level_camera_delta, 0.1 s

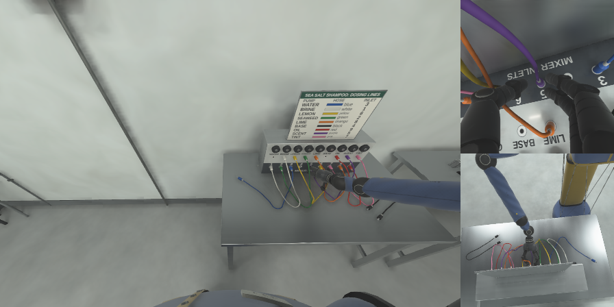R 567 802 674, 3 61 79, -94 -25 23, 31, tips 0 -29 176, 15 25 178, -15 25 178. Base. Camera 1745, 0 68 73, 100 1 0

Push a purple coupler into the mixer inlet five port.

R499485464500497501499t500501500i500501500m500500500
